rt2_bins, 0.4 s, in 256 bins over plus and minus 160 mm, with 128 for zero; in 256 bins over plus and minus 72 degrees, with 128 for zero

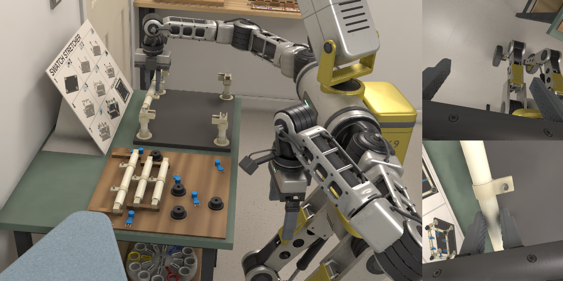R 475 -502 106, 0 1 -100, -98 19 0, 20. L 239 295 223, 0 0 -100, 0 -100 0, 110. Base. Camera 508 1121 920, -12 -84 -53, -99 11 5

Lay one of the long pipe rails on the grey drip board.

0 128 128 124 127 128 128 255 128 128 128 128 128 128 0 128 128 128
